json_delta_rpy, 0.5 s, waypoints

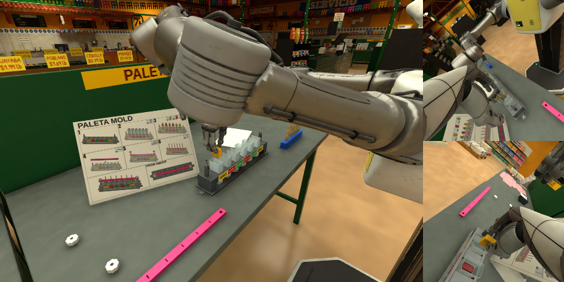R 574 215 960, 0 -1 -100, 1 100 -1, 12, tips 16 36 134, 26 65 135, 7 64 136, -11 45 64. L 568 318 1122, 0 0 -100, 22 97 0, 64, tips 12 -10 134, 26 -91 135, 7 -91 135, -11 -44 71. Base. Camera 122 742 1328, 60 -67 -44, -75 -67 -1

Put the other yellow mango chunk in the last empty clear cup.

{"right": {"position": {"x": -2.3, "y": 4.0, "z": -11.7}, "rotation": {"roll": 0.3, "pitch": 0.0, "yaw": -0.1}, "grip": 0.00, "thumb": {"thumb_x": 0.7, "thumb_y": 6.9, "thumb_z": -1.3}, "index": {"index_x": -0.1, "index_y": -1.8, "index_z": 0.3}, "middle": {"middle_x": -0.2, "middle_y": -4.0, "middle_z": -1.5}, "ring": {"ring_x": 0.0, "ring_y": 0.0, "ring_z": -0.1}}, "left": {"position": {"x": 0.3, "y": -0.6, "z": 0.3}, "grip": 0.63, "thumb": {"thumb_x": -0.1, "thumb_y": -0.1, "thumb_z": 0.0}, "index": {"index_x": 0.0, "index_y": 0.5, "index_z": 0.0}, "middle": {"middle_x": 0.0, "middle_y": -0.2, "middle_z": 0.0}, "ring": {"ring_x": 0.0, "ring_y": 0.2, "ring_z": -0.6}}, "base": {"forward": 0.4, "left": -0.2, "turn_left": 0.0}}
